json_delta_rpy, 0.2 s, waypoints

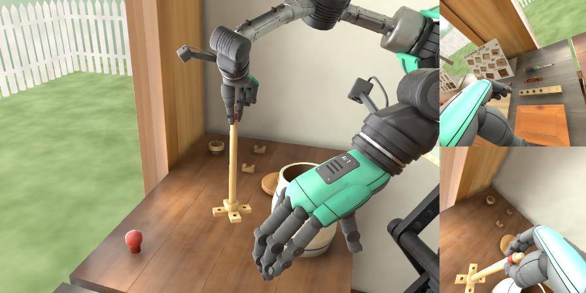R 525 -227 319, -1 -1 -100, -40 -92 1, 8, tips 16 37 123, 23 59 124, 5 60 124, -10 43 56, -22 42 51. L 539 280 339, 0 0 -100, -100 0 0, 96, tips 15 12 123, 21 -106 124, 4 -106 125, -12 -107 122, -28 -104 102. Base. Camera 710 626 652, -16 -89 -42, -98 18 -1

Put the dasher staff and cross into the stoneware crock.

{"right": {"position": {"x": -4.6, "y": 1.9, "z": 37.7}, "rotation": {"roll": 0.0, "pitch": 0.0, "yaw": 16.1}, "grip": 0.00, "thumb": {"thumb_x": 2.5, "thumb_y": 29.9, "thumb_z": -14.9}, "index": {"index_x": -2.4, "index_y": -13.9, "index_z": -5.6}, "middle": {"middle_x": 0.2, "middle_y": -18.1, "middle_z": -9.1}, "ring": {"ring_x": 0.2, "ring_y": -0.4, "ring_z": 0.2}, "little": {"little_x": 0.5, "little_y": -0.2, "little_z": 0.2}}, "left": {"position": {"x": -0.3, "y": 0.1, "z": 0.4}}, "base": {"forward": 0.1, "left": 0.2, "turn_left": 0.0}}
